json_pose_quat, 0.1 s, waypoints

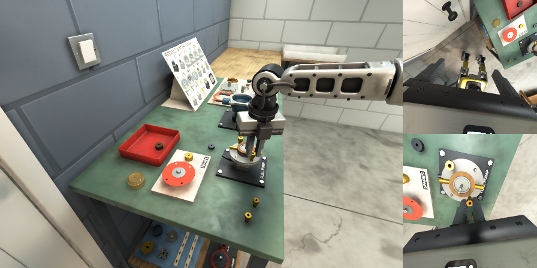R 422 -342 104, 0 0 -100, -36 -93 0, 14. L 380 136 457, 0 0 -100, 0 -100 0, 110. Base. Head -25 36. Camera 119 -37 460, 73 -34 -59, -42 -91 0
{"right": {"position": [0.422, -0.342, 0.104], "rotation": [0.000, 0.983, -0.184, 0.000], "gripper": 0.014}, "left": {"position": [0.380, 0.136, 0.457], "rotation": [0.000, 1.000, 0.001, 0.001], "gripper": 0.110}, "base": [0.000, 0.000, 0.000], "head": [-0.437, 0.628]}

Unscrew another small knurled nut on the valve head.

{"right": {"position": [0.423, -0.342, 0.103], "rotation": [0.001, 0.983, 0.183, 0.000], "gripper": 0.009}, "base": [-0.001, 0.000, 0.000], "head": [-0.430, 0.622]}
